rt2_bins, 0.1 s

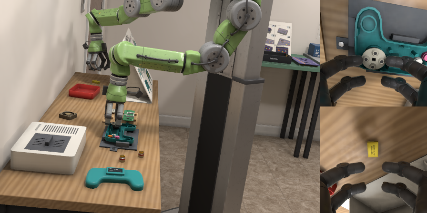R 135 -613 864, -7 20 -98, -94 -34 0, 24, tips 18 -20 131, 18 20 130, -18 20 130, -18 -20 131. L 413 -25 834, 7 -3 -100, 48 88 0, 32, tips 18 24 131, 18 -24 130, -18 -20 130, -18 20 130. Base. Camera 1200 1224 1380, -59 -75 -30, -80 59 11

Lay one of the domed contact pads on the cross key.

0 128 128 127 128 128 128 207 128 128 128 128 128 128 128 128 128 128 128 128 128 128 127 130 130 128 221 128 128 128 128 128 128 128 128 128 128 128 128 128 128 128
